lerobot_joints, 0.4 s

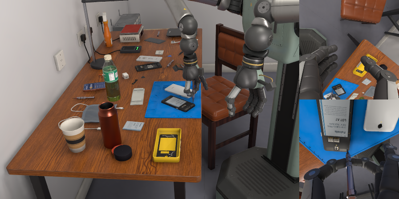R joints 110 33 -120 127 -61 5 -29, 396 -121 59, -4 7 -100, -86 -50 0, 5, tips 0 -13 129, 23 81 144, 0 10 131, -23 81 144. L joints 139 55 -126 125 -76 15 -26, 472 291 216, 18 0 -98, 98 -2 18, 52, tips 0 36 145, 23 -34 146, 0 -34 146, -23 -34 146. Torso joints 629. Base. Camera 1056 971 770, -33 -80 -49, -90 42 -8
{"right_j1.pos": 110.2, "right_j2.pos": 32.5, "right_j3.pos": -119.9, "right_j4.pos": 126.9, "right_j5.pos": -60.9, "right_j6.pos": 5.0, "right_j7.pos": -29.4, "right_grip.pos": 4, "right_thumb_x.pos": 0.0, "right_thumb_y.pos": -12.9, "right_thumb_z.pos": 128.9, "right_index_x.pos": 23.0, "right_index_y.pos": 81.0, "right_index_z.pos": 144.3, "right_middle_x.pos": 0.0, "right_middle_y.pos": 9.9, "right_middle_z.pos": 130.6, "right_ring_x.pos": -23.0, "right_ring_y.pos": 81.0, "right_ring_z.pos": 144.3, "left_j1.pos": 139.1, "left_j2.pos": 55.2, "left_j3.pos": -126.1, "left_j4.pos": 125.2, "left_j5.pos": -75.6, "left_j6.pos": 15.0, "left_j7.pos": -25.8, "left_grip.pos": 42, "left_thumb_x.pos": 0.0, "left_thumb_y.pos": 35.9, "left_thumb_z.pos": 145.2, "left_index_x.pos": 23.0, "left_index_y.pos": -34.2, "left_index_z.pos": 146.4, "left_middle_x.pos": 0.0, "left_middle_y.pos": -34.3, "left_middle_z.pos": 146.5, "left_ring_x.pos": -23.0, "left_ring_y.pos": -34.5, "left_ring_z.pos": 146.2, "t1.pos": 628.8, "forward.pos": 0.0, "left.pos": 0.0, "turn_left.pos": 0.0}

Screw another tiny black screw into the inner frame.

{"right_j1.pos": 107.0, "right_j2.pos": 33.5, "right_j3.pos": -116.2, "right_j4.pos": 129.6, "right_j5.pos": -64.0, "right_j6.pos": -1.6, "right_j7.pos": 28.4, "right_grip.pos": 0, "right_thumb_x.pos": 0.0, "right_thumb_y.pos": 9.0, "right_thumb_z.pos": 112.0, "right_index_x.pos": 23.0, "right_index_y.pos": 81.5, "right_index_z.pos": 143.9, "right_middle_x.pos": 0.0, "right_middle_y.pos": -23.2, "right_middle_z.pos": 99.6, "right_ring_x.pos": -23.0, "right_ring_y.pos": 81.5, "right_ring_z.pos": 143.9, "left_j1.pos": 139.0, "left_j2.pos": 55.2, "left_j3.pos": -126.1, "left_j4.pos": 125.2, "left_j5.pos": -75.6, "left_j6.pos": 15.0, "left_j7.pos": -25.8, "left_grip.pos": 41, "left_thumb_x.pos": 0.0, "left_thumb_y.pos": 36.0, "left_thumb_z.pos": 145.1, "left_index_x.pos": 23.0, "left_index_y.pos": -34.3, "left_index_z.pos": 146.3, "left_middle_x.pos": 0.0, "left_middle_y.pos": -34.0, "left_middle_z.pos": 146.6, "left_ring_x.pos": -23.0, "left_ring_y.pos": -34.3, "left_ring_z.pos": 146.7, "t1.pos": 629.2, "forward.pos": 0.1, "left.pos": 0.0, "turn_left.pos": 0.0}
